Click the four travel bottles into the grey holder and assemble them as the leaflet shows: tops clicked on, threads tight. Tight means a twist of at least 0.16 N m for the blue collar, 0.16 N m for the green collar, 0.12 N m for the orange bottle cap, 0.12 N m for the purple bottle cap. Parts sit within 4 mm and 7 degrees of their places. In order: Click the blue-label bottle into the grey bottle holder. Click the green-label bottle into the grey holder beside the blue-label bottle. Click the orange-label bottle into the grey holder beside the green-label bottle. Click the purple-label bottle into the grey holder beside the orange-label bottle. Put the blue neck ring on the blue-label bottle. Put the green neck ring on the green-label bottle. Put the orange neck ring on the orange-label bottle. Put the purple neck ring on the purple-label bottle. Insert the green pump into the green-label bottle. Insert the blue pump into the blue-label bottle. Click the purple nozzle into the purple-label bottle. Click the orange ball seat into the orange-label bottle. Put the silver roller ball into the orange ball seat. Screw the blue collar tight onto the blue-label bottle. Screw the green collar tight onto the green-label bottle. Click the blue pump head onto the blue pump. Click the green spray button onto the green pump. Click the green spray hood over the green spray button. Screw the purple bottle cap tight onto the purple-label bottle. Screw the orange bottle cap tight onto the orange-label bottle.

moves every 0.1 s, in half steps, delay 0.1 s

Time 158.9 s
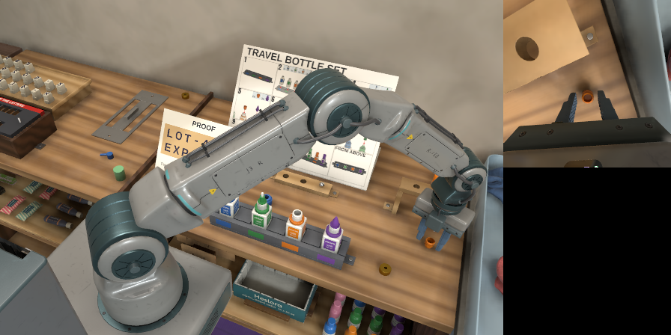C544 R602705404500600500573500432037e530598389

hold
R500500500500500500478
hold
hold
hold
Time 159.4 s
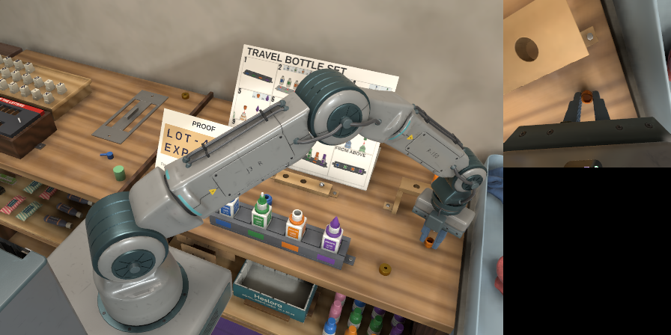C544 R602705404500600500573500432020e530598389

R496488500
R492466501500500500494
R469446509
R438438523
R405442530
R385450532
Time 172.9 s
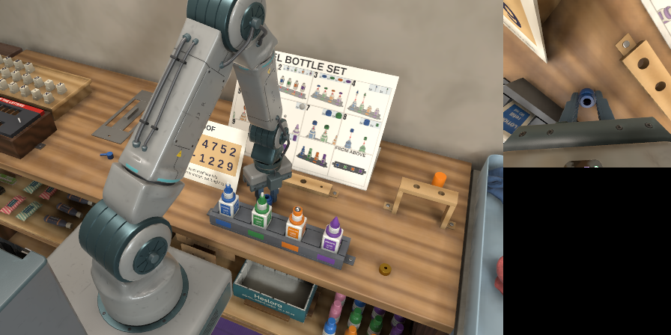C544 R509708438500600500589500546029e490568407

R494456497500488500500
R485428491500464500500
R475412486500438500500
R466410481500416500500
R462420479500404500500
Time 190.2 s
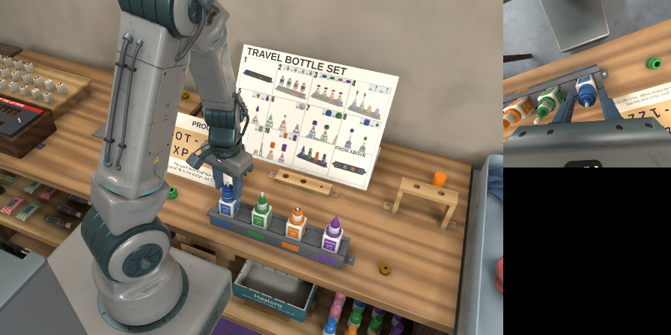C544 R486684425500600500420500560044e474549381

hold
hold
R500500500500500500482
hold
hold
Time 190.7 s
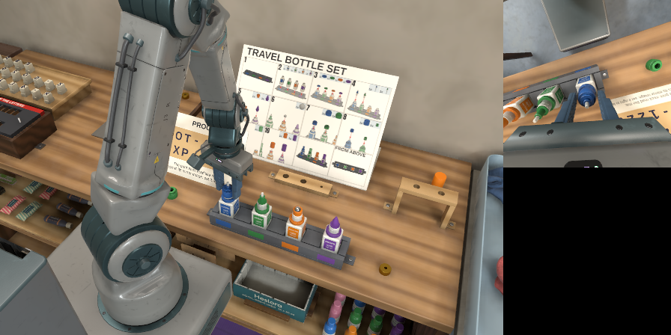C544 R486684425500600500419500559029e474549381

hold
R500500500500526500500
R500500500500570500496
R500500500500606500500
R500500500500620500500
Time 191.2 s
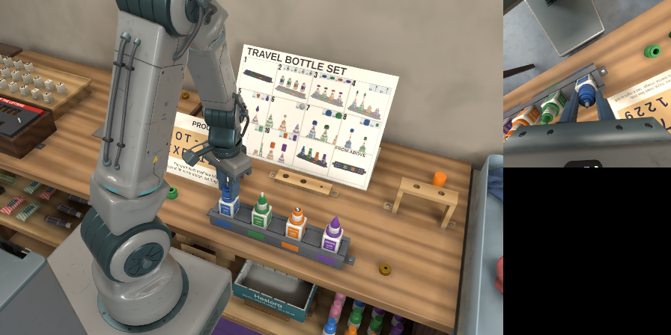C544 R486684425500600500440500580029e473549382

R500500500500622500500e473498514
R500500500500622502500
R500500500500622502500
R500500500500620502500
R500500500500620500500
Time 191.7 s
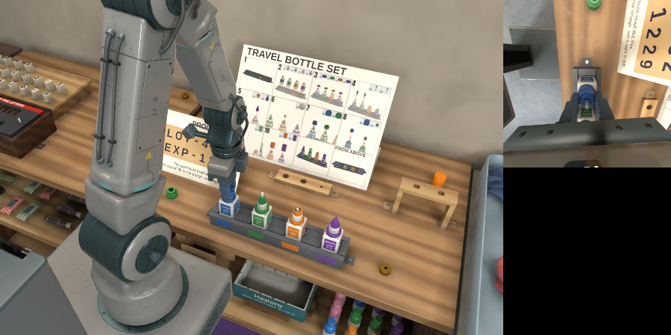C544 R486684424500600500540500592029e468549385

R500500500500622500500
R500500500500622500500
R500500500500622502500
R500500500502622502500
R500500500502622502500
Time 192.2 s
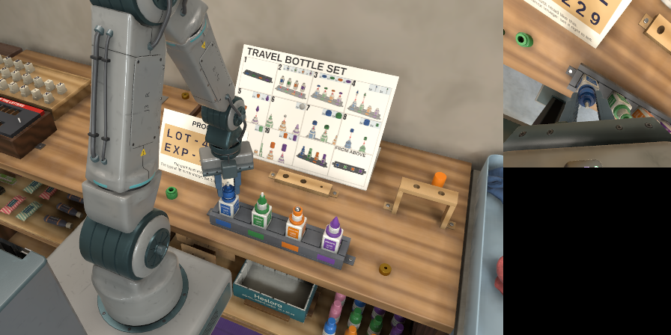C544 R486685424500600500599500511029e463549387

R500500500500620502500
R500500500500620502500
R500500500500622502500
R500500500502622500500e475502516
R500500500502622500500
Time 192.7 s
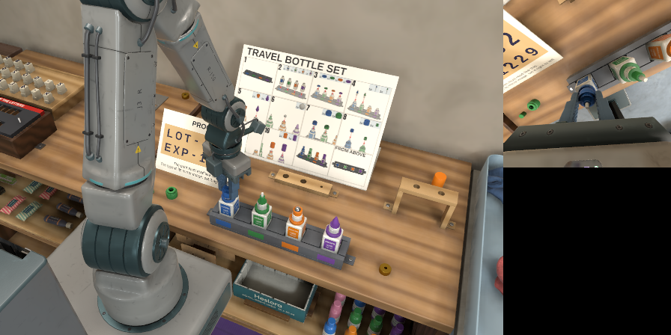C544 R485685424500600500550500414029e458549391

R500500500502622500500
R500502500502622502500
R500502500500620502500
R500502500500620500500
R500502500500622500500
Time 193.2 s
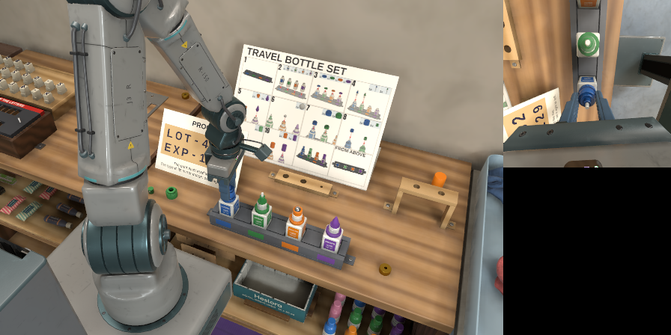C544 R485685424500600500460500409029e453550394

R500502500500622500500
R500502500500622502500
R500502500500620502500
R500502500500620502500
R500502498500622500500
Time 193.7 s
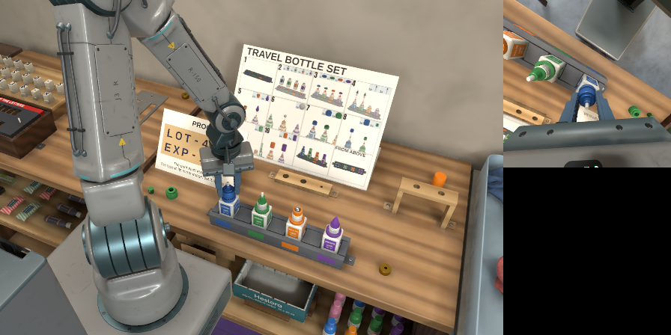C544 R486685425500600500401500490029e445552398

R500502498500622500500e453522530
R500502498500608502500
R502502500500586502500
R502502500500558500500
R502502500500538500500
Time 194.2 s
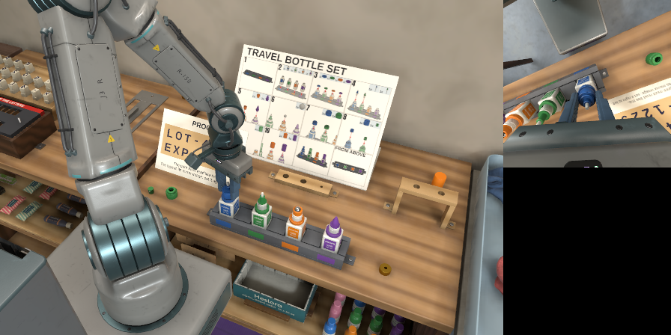C544 R486685425500600500429500571029e435557405

R500502498500522500500
hold
hold
R500502500500506500500
R500502500500512500500
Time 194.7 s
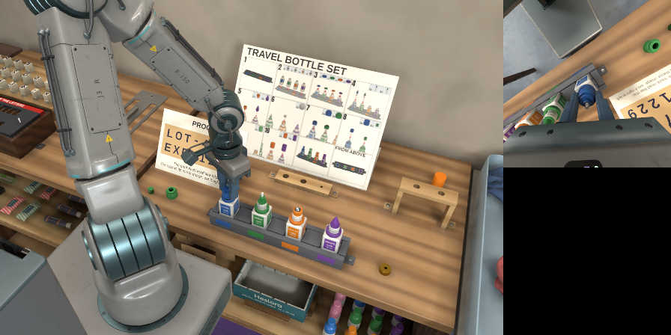C544 R486685425500600500439500579029e433558406

hold
hold
hold
R500502500500502500514
hold
hold
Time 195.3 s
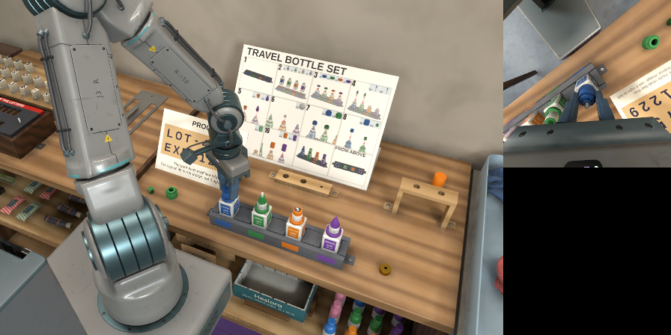C544 R486685425500600500443500582035e433558406

hold
hold
hold
R500474500500500500503
R498450500500494500500e467488467
R491440509500468500500e461486460
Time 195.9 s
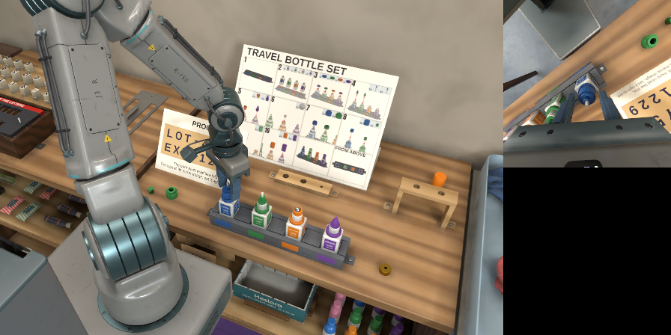C544 R486682425500600500443500582046e432558405

R484450521500440500500e480484456
R481468530498414500500e508478457
R477488530498398500500e525480466
R473502534500390500500e538480475
R471510534500390500500e540484483
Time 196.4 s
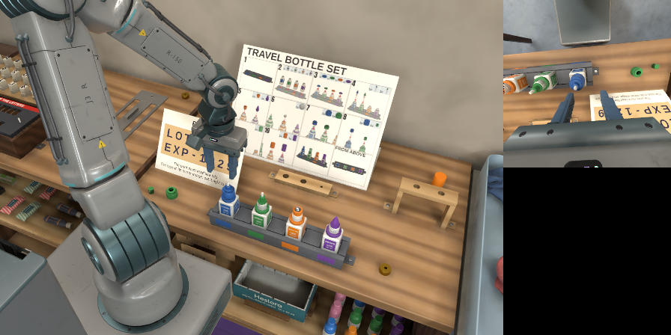C544 R481674430500600499405500532046e430553395

R471512530502390500500e535490491
R470516527502390500500e526496500
R468518527500390500500e520500506
R468520525500390500500
R468520523500390500500
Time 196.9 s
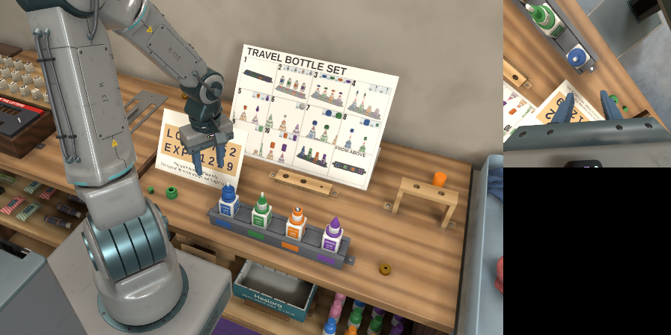C544 R473678438500600500425500433046e438551394

R466520519500390500500
R464522517500390500500
R464524517502392500500
R465522515502390500500
R463522513500390500500
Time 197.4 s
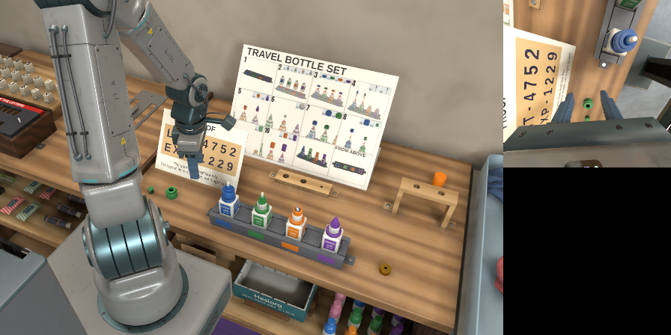C544 R465683442500600500501500400046e441552397

R459524510500390500500
R459526510500390500500
R459528506500390500500
R459530506500390498500
R457536504500392498500
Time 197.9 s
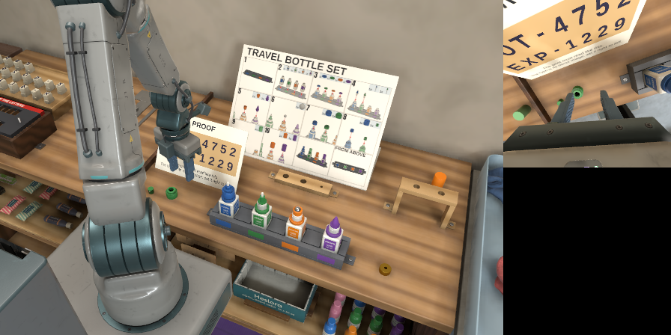C544 R455690445500600500583500444046e444554401

R460542503500400500500
R470546501500424502500
R480542500500452500500
R490528499500478500500
hold
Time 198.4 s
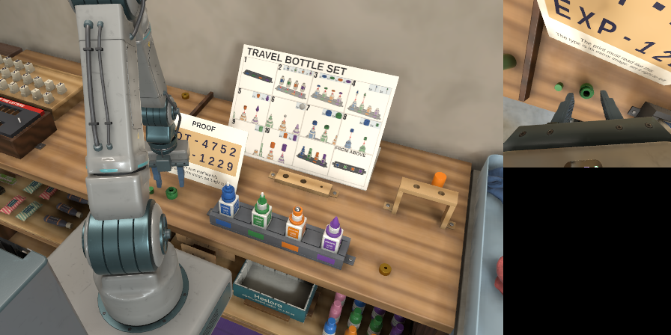C544 R447700445500600500600500507046e446559410

hold
hold
hold
R502516498
R504532498
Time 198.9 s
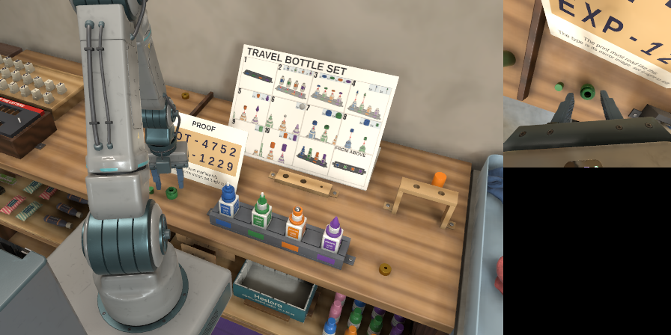C544 R447700445500600500600500508046e446560412

R502538498
R500530500
R500516498
hold
hold
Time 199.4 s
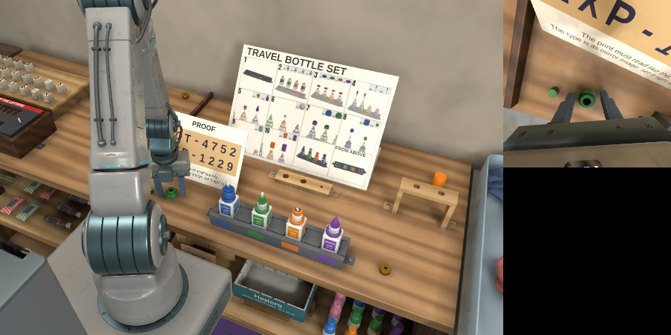C544 R447707444500600500600500508046e446565418

hold
R500500500500500500480
hold
hold
hold
R504490500500498500500
